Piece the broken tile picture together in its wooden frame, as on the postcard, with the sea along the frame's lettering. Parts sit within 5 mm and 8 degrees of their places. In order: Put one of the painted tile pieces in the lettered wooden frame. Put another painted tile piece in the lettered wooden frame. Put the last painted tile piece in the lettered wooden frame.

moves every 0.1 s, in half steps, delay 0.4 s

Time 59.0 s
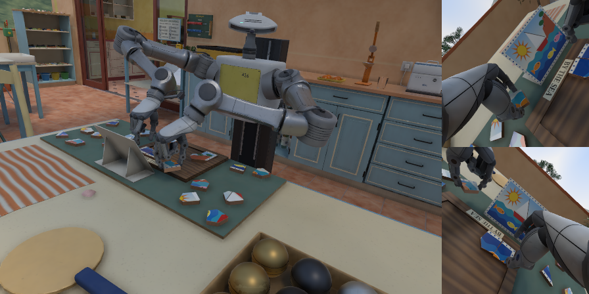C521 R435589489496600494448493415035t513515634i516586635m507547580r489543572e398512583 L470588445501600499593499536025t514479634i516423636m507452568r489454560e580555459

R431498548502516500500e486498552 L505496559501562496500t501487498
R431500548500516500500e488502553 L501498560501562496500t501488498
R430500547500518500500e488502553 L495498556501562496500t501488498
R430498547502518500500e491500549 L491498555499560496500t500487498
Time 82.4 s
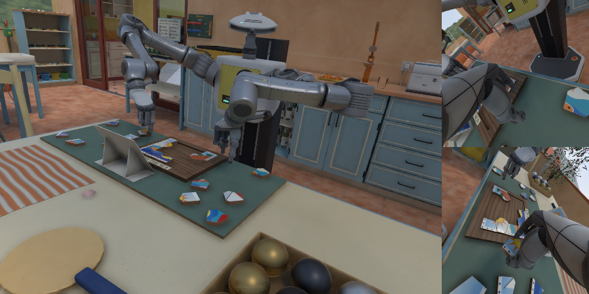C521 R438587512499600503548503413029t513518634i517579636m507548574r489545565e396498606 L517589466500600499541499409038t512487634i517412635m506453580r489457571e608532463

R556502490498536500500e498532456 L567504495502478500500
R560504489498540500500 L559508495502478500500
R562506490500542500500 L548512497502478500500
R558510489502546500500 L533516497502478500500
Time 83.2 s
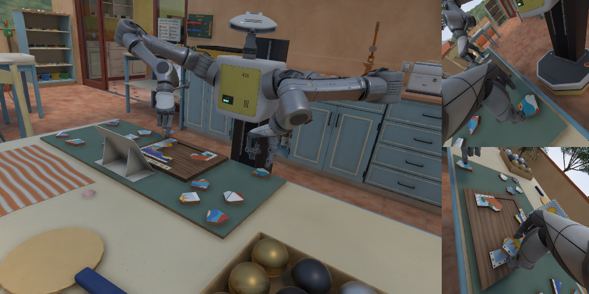C521 R459588508499600504505504400029t513518634i517579636m507548574r489545565e398507588 L541592464499600501567502426038t512487634i517412635m506453580r489457571e634524478

R506514501502518500500 L500504502
R501510502 L499500504
hold
R499502504
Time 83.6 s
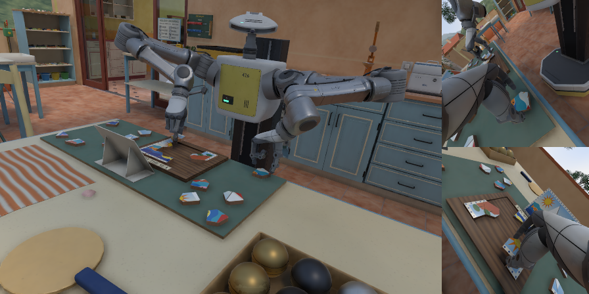C521 R467591506501600505474505404029t513518634i517579636m507548574r489545565e403510575 L543595464498600502573503432038t512487634i517412635m506453580r489457571e636524479

R500500502
hold
R500498502
L500498502
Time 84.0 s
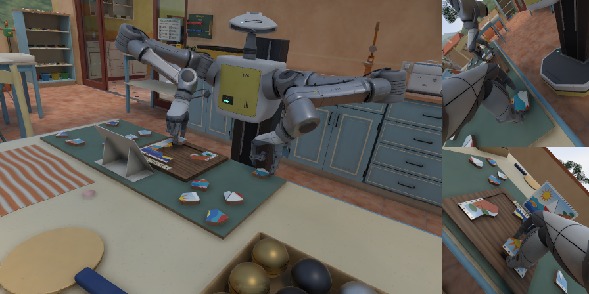C521 R467593506501600506469506405029t513518634i517579636m507548574r489545565e403510574 L543596464498600502573503432038t512487634i517412635m506453580r489457571e636524479

hold
R497498503 L497498503
R495500505
L497498503
R499498504
hold
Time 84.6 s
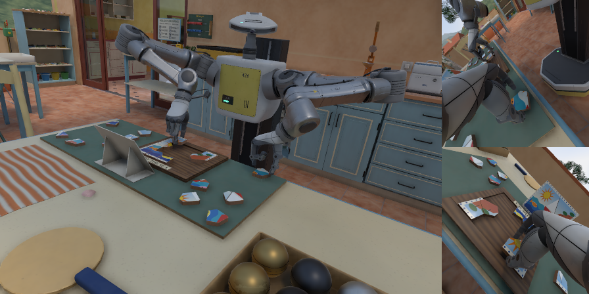C521 R467594506501600506469506405029t513518634i517579636m507548574r489545565e403510574 L543596464498600502573503432038t512487634i517412635m506453580r489457571e635524479

hold
R501500504496500499500 L499502504
R501502506492500498500 L497506503
R501502506493500496500 L497510503498498500500
R501502504494500499500 L497512503
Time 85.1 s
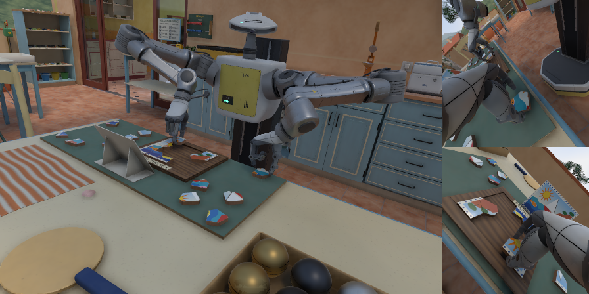C521 R467594507501600506469506405029t513518634i517579636m507548574r489545565e403510574 L543596464498600502573503432038t512487634i517412635m506453580r489457571e635524479

R501506502 L500514502
R500510502 L500512502
R500512502 L500508502
R499510504 L499504504
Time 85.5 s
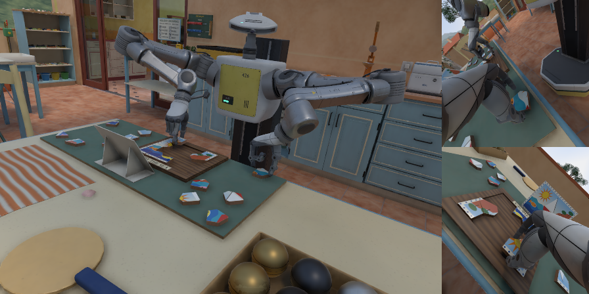C521 R467594507503600502469503405029t513518634i517579636m507548574r489545565e401513576 L542598464498600501574502432038t512487634i517412635m506453580r489457571e635525479

R499506506
R496504507
R494502507t500505500
R494502507
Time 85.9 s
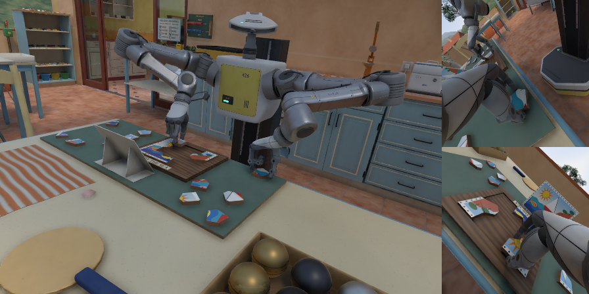C521 R467597507502600501469502405029t513518634i517579636m507548574r489545565e401515575 L542600464499600501574502432038t512487634i517412635m506453580r489457571e635526478

hold
hold
hold
Rt500508499i501491498m500500499r500500499 L500500502
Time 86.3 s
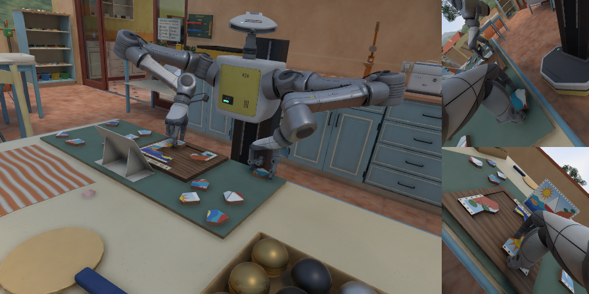C521 R466598508502600501469502405029t513518634i517578636m507548574r489545565e400516576 L542601464498600501574502432038t512487634i517412635m506453580r489457571e635526478

Rt500506499i501493499 L501500502500502500500i500502500
Rt500502500i500498500 Lt501497500i500505500
Rt500499500i500501500m500500501r500500501
Ri500501500 Li499505500
Rt500499500i500501500 Li499505500
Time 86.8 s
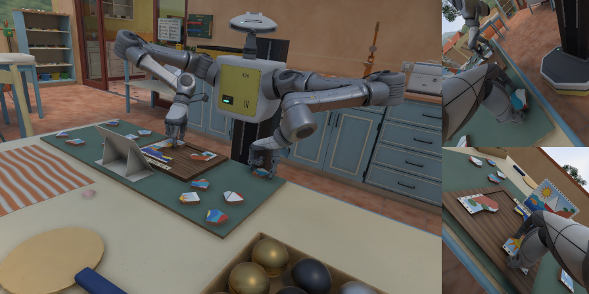C521 R466598508503600501469502405029t513518634i517578635m507548573r489545565e400516576 L542601464498600501574502432038t512487634i517412635m506453580r489457571e635526478

Rt500498500i500501500 Li500505500
Rt499496500i500503500 Lt500497500i500505500
Rt499493500i500507500m500500502r500500502 Lt500496500i500505500
Rt499493500i500505500m500500504r500499503 Lt501496500i500505500
